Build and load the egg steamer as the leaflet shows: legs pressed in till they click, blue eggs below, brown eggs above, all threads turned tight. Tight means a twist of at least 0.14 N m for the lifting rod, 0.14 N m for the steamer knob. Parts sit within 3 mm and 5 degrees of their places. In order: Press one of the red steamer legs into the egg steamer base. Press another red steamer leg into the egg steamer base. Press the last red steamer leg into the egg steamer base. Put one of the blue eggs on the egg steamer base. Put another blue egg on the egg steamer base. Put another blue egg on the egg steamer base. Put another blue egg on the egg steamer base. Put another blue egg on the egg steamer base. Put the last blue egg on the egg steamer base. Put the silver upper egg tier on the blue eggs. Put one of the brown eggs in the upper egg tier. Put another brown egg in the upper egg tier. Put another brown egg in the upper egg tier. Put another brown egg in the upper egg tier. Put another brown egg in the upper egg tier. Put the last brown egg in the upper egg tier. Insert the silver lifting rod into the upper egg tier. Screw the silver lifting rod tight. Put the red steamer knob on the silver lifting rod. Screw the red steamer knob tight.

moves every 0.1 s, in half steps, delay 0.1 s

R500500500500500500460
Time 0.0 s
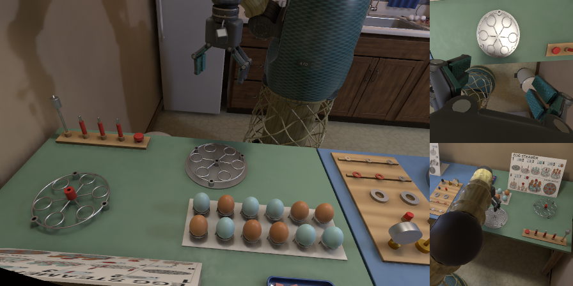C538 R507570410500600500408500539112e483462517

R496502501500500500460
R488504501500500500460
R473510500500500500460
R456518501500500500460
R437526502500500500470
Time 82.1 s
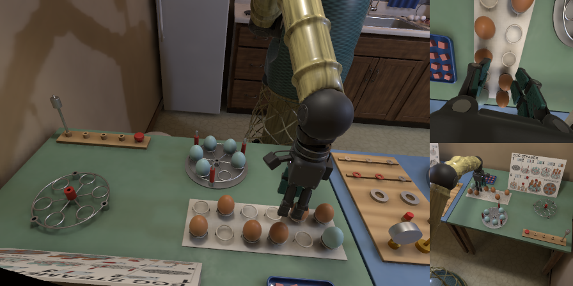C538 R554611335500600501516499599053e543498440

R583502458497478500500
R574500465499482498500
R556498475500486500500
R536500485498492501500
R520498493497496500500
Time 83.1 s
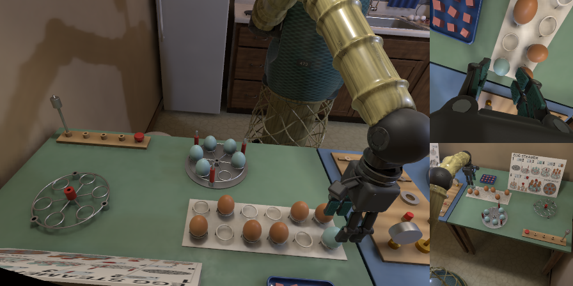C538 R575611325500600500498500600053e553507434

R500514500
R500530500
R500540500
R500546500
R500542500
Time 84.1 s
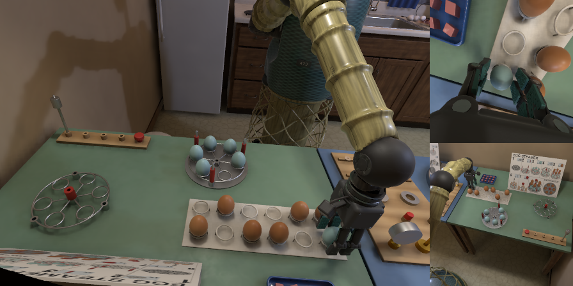C538 R575625325500600500498500600053e553514432

hold
R500500500500500500486
hold
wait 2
R500498500
R500490500e494496502
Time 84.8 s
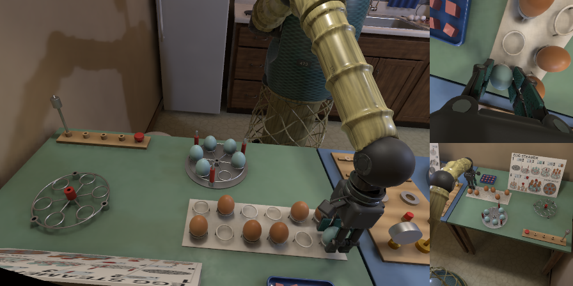C538 R575625325500600500498500600041e553514432

R500478500e494490505
R494460505e493476510
R484446509e488462517
R464440522e474448525
R444446535500498500500e458440531
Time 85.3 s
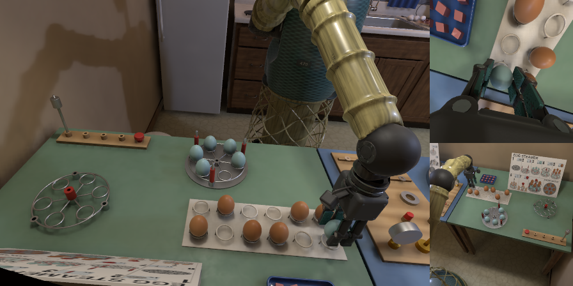C538 R573617326500600500498500600040e551509434

R425458546500496500500e444438539
R416466555502492499500e437440542
R414476562502490499500e434444545
R414482565500490500500e433448548
R415488566501488502500e433456548
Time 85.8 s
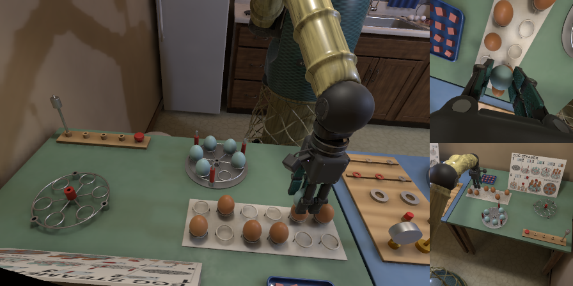C538 R553606339501600499493501600040e536492445

R414490569503488500500
R416492571503488500500
R417494572500488500500
R422494573500488500500e436468555
R427492572501490502500e439472556
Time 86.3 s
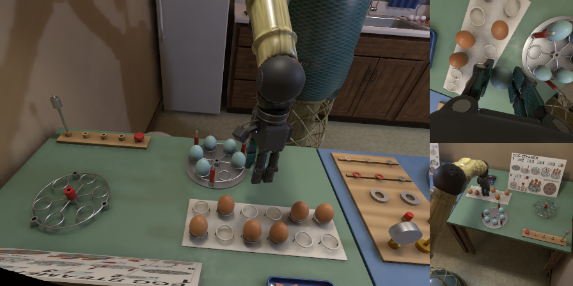C538 R530604358500600499482501598040e519480459

R438492564503490500500e452476549
R454492552502490499500e463482540
R472494536e474486529
R482496523501496502500e486492518
R493498510
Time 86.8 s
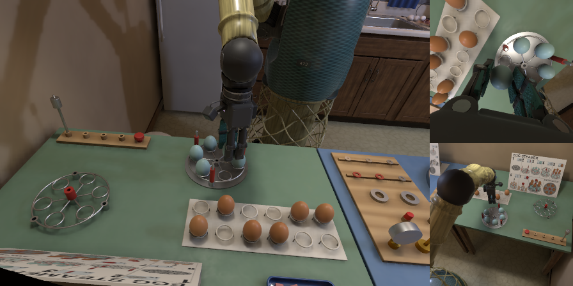C538 R515602374501600499473501596040e506474471

hold
R500498500
hold
R500500500
R500508500
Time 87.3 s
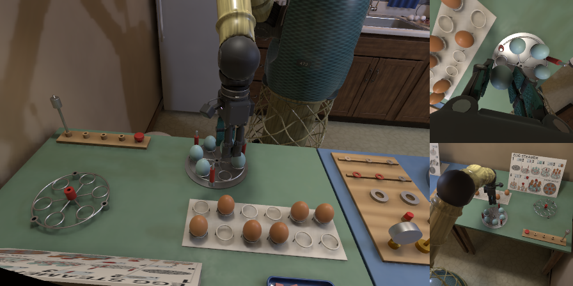C538 R514602375500600500472501596040e505474472

R500520500503500500500
R503540500
R503558500503500500500
R503568500e499534468
R502566499e496534471
